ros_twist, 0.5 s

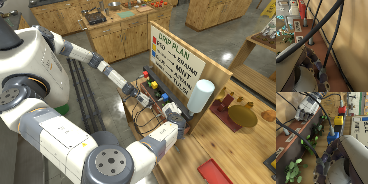R 623 -270 243, 63 12 -77, -17 99 1, 2, tips 21 34 107, 18 58 109, 7 45 62, -10 44 56, -22 42 51. L 589 -36 47, 73 7 -68, -10 100 0, 2, tips 19 -34 107, 18 -58 109, 7 -45 63, -10 -43 56, -22 -42 51. Base. Camera 342 -554 885, 18 61 -77, 94 -34 -5

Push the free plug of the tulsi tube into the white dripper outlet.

right_twist: {linear: {x: 0.000, y: 0.000, z: 0.000}, angular: {x: 0.00, y: 0.00, z: 0.00}}
right_gripper: {position: 0.016}
right_thumb: {thumb_x: -0.005, thumb_y: -0.049, thumb_z: 0.019}
right_index: {index_x: -0.010, index_y: 0.049, index_z: 0.017}
right_middle: {middle_x: 0.000, middle_y: -0.002, middle_z: 0.011}
right_ring: {ring_x: 0.001, ring_y: -0.006, ring_z: 0.008}
right_little: {little_x: 0.001, little_y: -0.002, little_z: 0.006}
left_twist: {linear: {x: 0.000, y: 0.000, z: 0.000}, angular: {x: 0.00, y: 0.00, z: 0.00}}
left_gripper: {position: 0.015}
left_thumb: {thumb_x: -0.002, thumb_y: 0.048, thumb_z: 0.021}
left_index: {index_x: -0.009, index_y: -0.050, index_z: 0.018}
left_middle: {middle_x: 0.000, middle_y: 0.003, middle_z: 0.012}
left_ring: {ring_x: 0.000, ring_y: 0.005, ring_z: 0.007}
left_little: {little_x: -0.001, little_y: 0.002, little_z: 0.007}
cmd_vel: {linear: {x: 0.000, y: 0.000}, angular: {z: 0.000}}
